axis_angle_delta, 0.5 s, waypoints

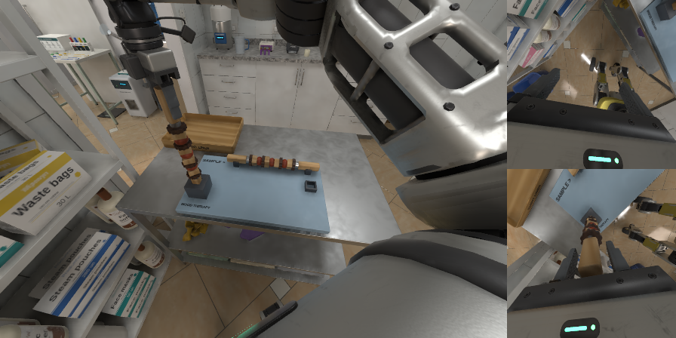R 539 -23 353, 0 0 -100, -93 -37 0, 52. L 299 271 421, 0 0 -100, 0 -100 0, 110. Head -26 47. Camera 112 -35 545, 62 -30 -73, -44 -90 0

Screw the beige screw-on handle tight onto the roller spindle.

right position: 0.0 -0.1 0.0; rotation: -0.01 -0.03 -1.00 0.5; gripper: 1.6
left position: 0.0 0.0 0.0; rotation: -0.02 -0.01 1.00 0.4
head: 0.8 0.1
